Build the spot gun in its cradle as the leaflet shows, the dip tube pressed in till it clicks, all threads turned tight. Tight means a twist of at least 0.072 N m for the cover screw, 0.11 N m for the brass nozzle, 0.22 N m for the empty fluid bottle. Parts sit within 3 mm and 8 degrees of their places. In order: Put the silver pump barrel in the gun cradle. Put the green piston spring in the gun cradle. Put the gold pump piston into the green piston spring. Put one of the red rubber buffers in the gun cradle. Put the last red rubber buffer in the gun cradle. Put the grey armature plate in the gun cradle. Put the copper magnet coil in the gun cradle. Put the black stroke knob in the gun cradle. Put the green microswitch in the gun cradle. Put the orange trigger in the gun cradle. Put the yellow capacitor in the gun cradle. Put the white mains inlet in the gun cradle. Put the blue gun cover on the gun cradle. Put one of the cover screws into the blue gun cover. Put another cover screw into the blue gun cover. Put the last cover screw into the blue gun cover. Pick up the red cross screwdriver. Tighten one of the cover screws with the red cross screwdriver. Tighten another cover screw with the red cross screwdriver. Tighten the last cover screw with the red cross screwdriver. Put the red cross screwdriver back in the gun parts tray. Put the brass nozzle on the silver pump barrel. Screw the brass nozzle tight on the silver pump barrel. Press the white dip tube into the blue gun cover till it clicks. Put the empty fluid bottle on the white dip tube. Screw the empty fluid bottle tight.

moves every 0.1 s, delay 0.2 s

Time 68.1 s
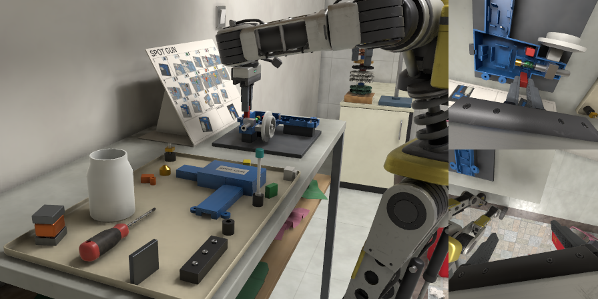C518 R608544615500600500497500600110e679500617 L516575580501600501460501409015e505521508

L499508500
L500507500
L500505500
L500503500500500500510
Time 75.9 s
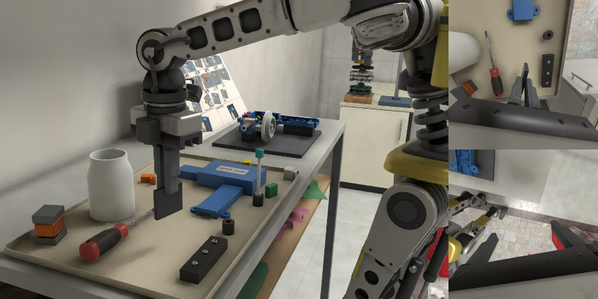C518 R608544615500600500497500600110e679500617 L476569423500600499574499433008e541494402

L518488561500513499500e485507505
L518489561500514499500e480510507
L517489561501514500500e475512510
L518490561501513500500
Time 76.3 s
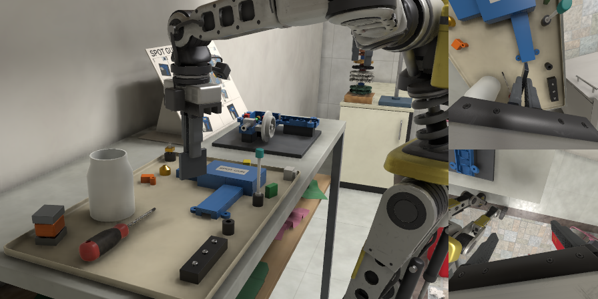C518 R608544615500600500497500600110e679500617 L484564450500600499559499419008e539494403

L518491561501513499500
L518492561500514499500
L518492561500514500500
L518492561501513500500
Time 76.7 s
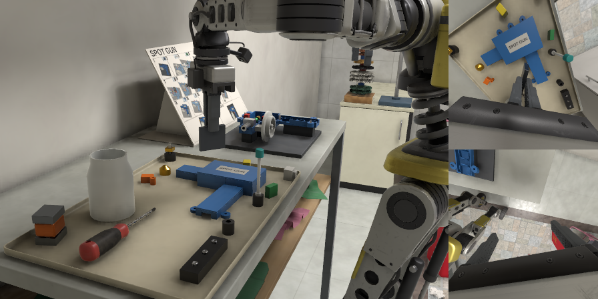C518 R608544615500600500497500600110e679500617 L493559477500600499541499409008e525500410

L518493561501513500500
L518494562500513500500
L518495562500514499500e468518564
L518496562501514499500e476512567
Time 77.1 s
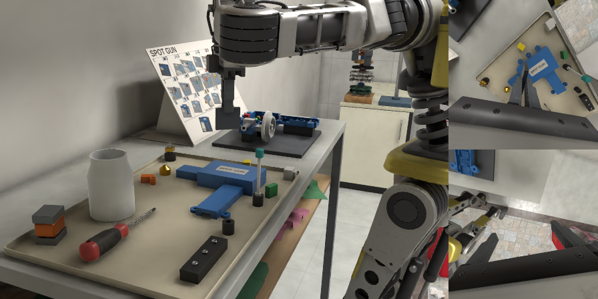C518 R608544615500600500497500600110e679500617 L501556504500600499521500402008e506510429

L519496562501514500500e483509568
L519498562501514500500e489498567
L519499562500514500500e495493565
L518501561501513500500e502496563
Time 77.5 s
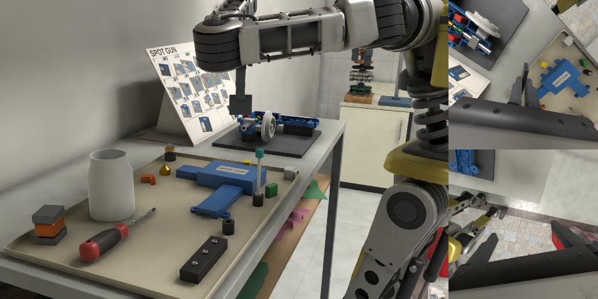C518 R608544615500600500497500600110e679500617 L510555531501600499500499400008e495517459

L518503561501513500500e508498561
L518506561501514500500
L518510561501514500500
L518517558501513500500
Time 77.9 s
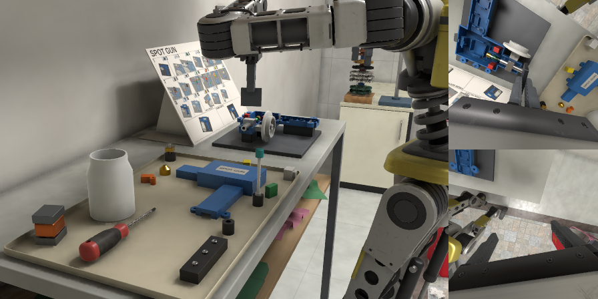C518 R608544615500600500497500600110e679500617 L517555555500600499482499402008e496514488

L515523551501511500500
L509524533501507500500
L504520516501504500500
L501514506
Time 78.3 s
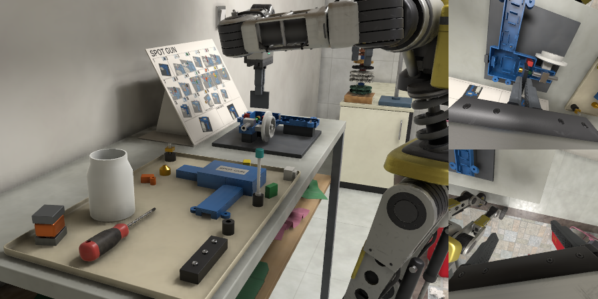C518 R608544616500600500497500600110e679500617 L526564581500600499462499407008e506516511

L500508502
L500504501
L500502501
hold
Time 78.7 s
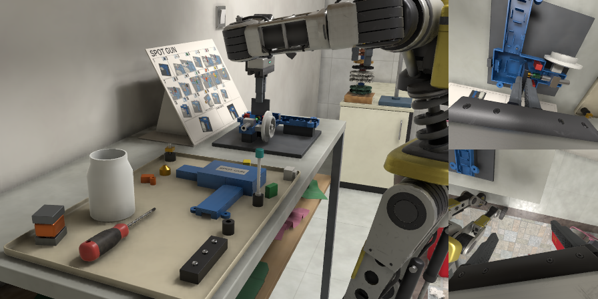C518 R608544616500600500497500600110e679500617 L526569584500600500460500408008e509519514

hold
hold
L499500500500501499500
L498501501
L498503501500501500500
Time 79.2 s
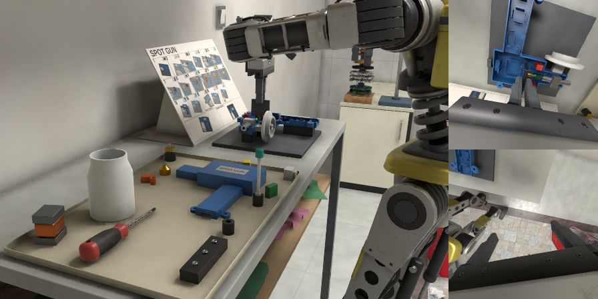C518 R608544616500600500497500600110e679500617 L526569584500600500460500408008e509519515

L499506500
L500509499
L500511500
L500512500
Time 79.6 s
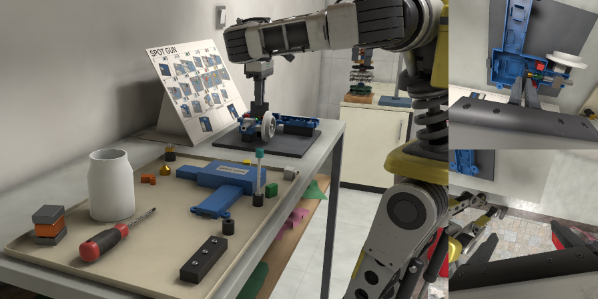C518 R608544616500600500497500600110e679500617 L526572585501600500459500409008e509520515

L500511500
L500509500
L501507500
L500504500
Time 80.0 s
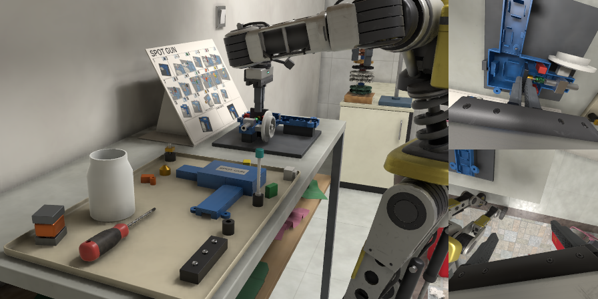C518 R608544616500600500497500600110e679500617 L526577585501600500459500409008e510523514

L500502500501500500510
L500501500501500500507
hold
hold
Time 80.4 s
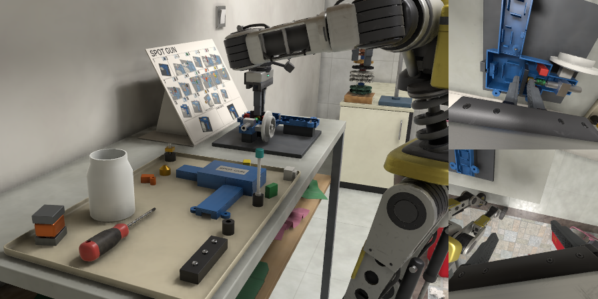C518 R608544616500600500497500600110e679500617 L526579585501600500459500409017e510524514

hold
hold
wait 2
L500490500
L500481499500499500500
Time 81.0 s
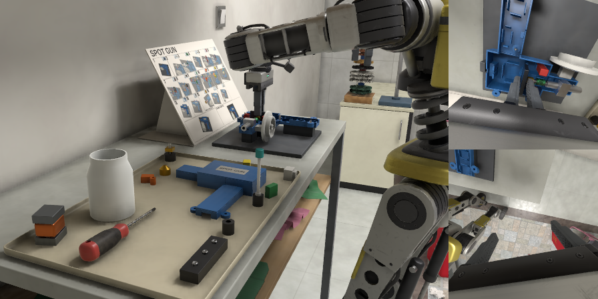C518 R608544615500600500497500600110e679500617 L526579585501600500459501409015e510524514

L497481495500496500500
L492485487499492500540
L483485474500484501540e483492476
L474485460500476502534e477493461
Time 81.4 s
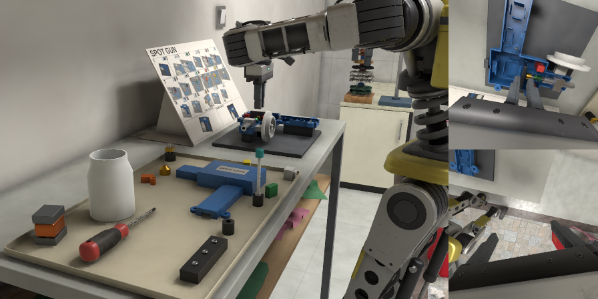C518 R608544616500600500497500600110e679500617 L525573584500600500461501408015e509521513

L470485452501471502500e477496452
L468485449501468502500e480495448
L467487448501467502500
L467488448501467502500
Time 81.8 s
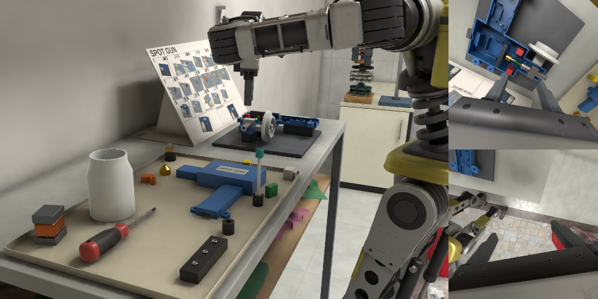C518 R608544615500600500497500600110e679500617 L515566568498600501494501400060e500519498

L467488447501467502500
L467489447501468502500
L467491448502468502500
L467491448502468502500
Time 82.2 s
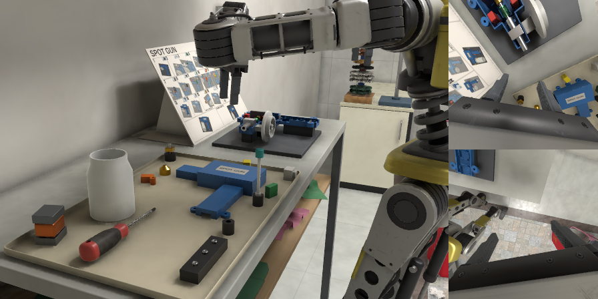C518 R608544615500600500497500600110e679500617 L500560545494600502543504410060e494517473

L467491448503468502500
L467492448503468502500
L467494448503468502500
L467494448504468502500
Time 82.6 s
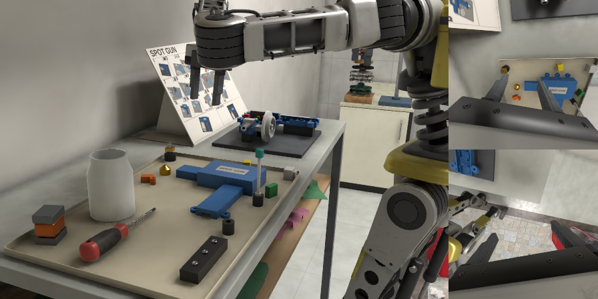C518 R608544616500600500497500600110e679500617 L485556522490599502581509441060e497514450

L467495448504468502500
L467495448504468502500
L467497448505468502500
L467498448505468502500
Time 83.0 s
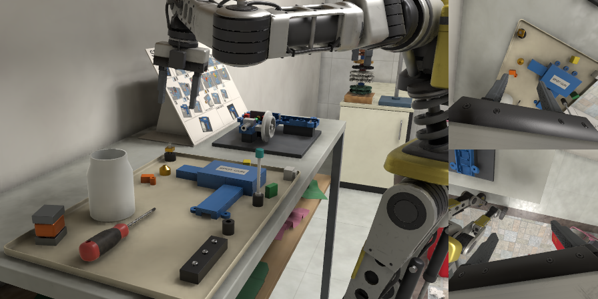C518 R608544615500600500497500600110e679500617 L470553499487599502598514488060e504510432

L467500448505468502500
L467501449505468502500
L467503449506468502500
L467505448506468502500
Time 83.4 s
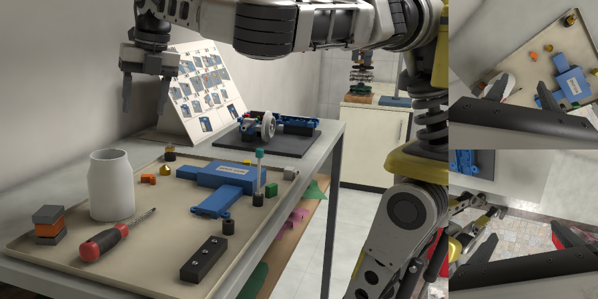C518 R608544615500600500497500600110e679500617 L455553476483599502592515537060e512506421

L467508448506469502500
L467512448507469503500
L468518450507469503500
L470524452507471502500
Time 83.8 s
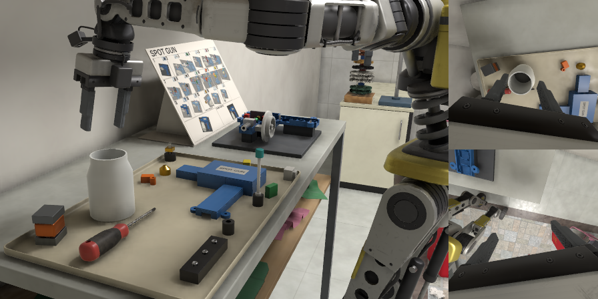C518 R608544615500600500497500600110e679500617 L440555453480598503562511577060e515505418

L474534460506475501500
L479541468504480501500
L486536481502488501500
L494526493501496501500e492506509
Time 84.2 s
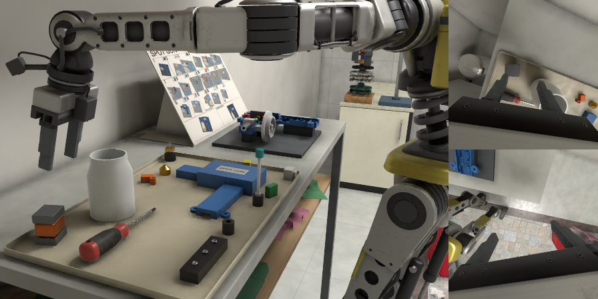C518 R608544615500600500497500600110e679500617 L426565432476597503522502597060e511508422

L498516499500499501500
L499508500
hold
L500502501
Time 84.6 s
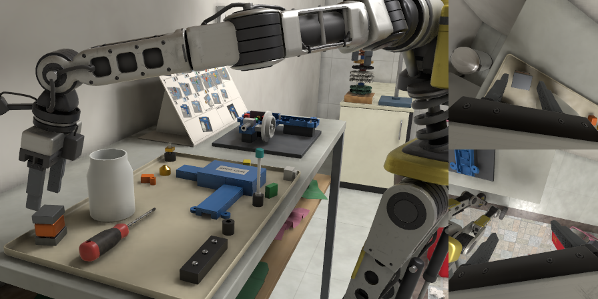C518 R608544616500600500497500600110e679500617 L423577426474597503511500599060e508512427

hold
L500500501
hold
hold
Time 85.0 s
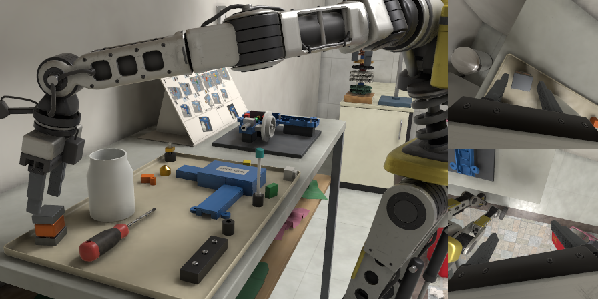C518 R608544615500600500497500600110e679500617 L423578426474597502511500599060e508512427

L502507500501500500500
L504513500
L503513499
L501510499
L500507500
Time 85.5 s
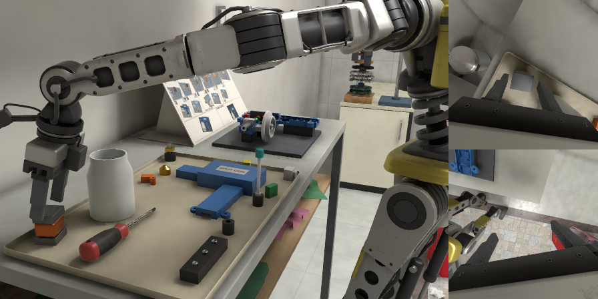C518 R608544615500600500497500600110e679500617 L424582427474597503511499599060e508513427

L500504501
hold
hold
L500500500500500500479
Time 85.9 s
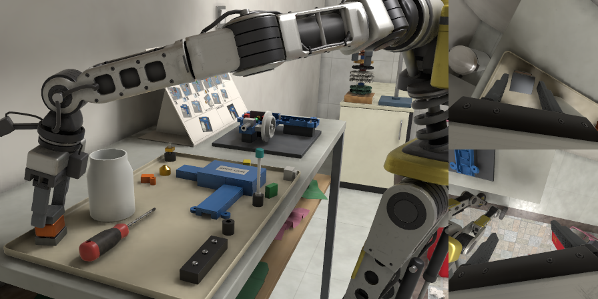C518 R608544615500600500497500600110e679500617 L424584427474597503511499599060e508514428

hold
hold
hold
hold
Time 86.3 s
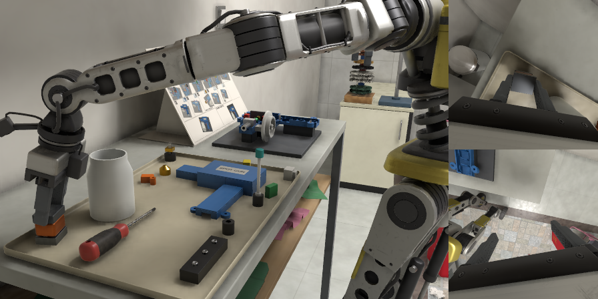C518 R608544615500600500497500600110e679500617 L424584426474597504511499599044e508514427

L500500500500500500495
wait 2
L500488500
L500476500
L500466500
L501461501500500500500
L505454508500503500500
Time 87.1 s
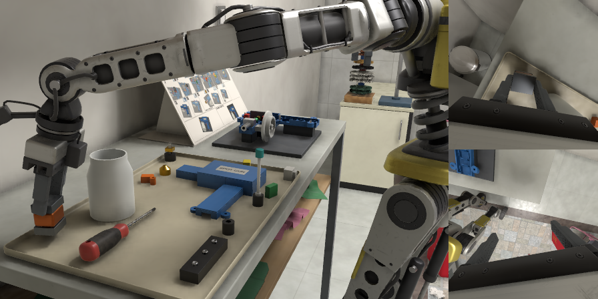C518 R608544615500600500497500600110e679500617 L424578427475597503511499599044e508512426

L510449516499505499500
L517450527499509499500
L522454537499512499500
L527460543499513498500
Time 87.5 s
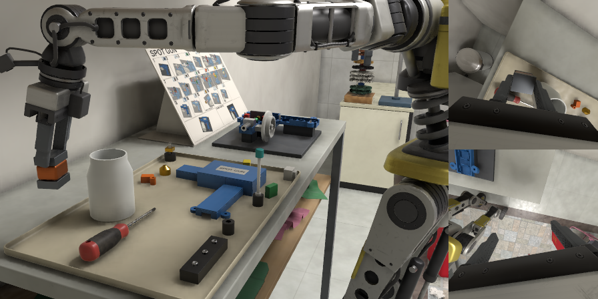C518 R608544615500600500497500600110e679500617 L427558431476597504516500599044e511507422

L529465547499515498500
L530470549499516498500
L531473551499516497500
L532477553499517497500
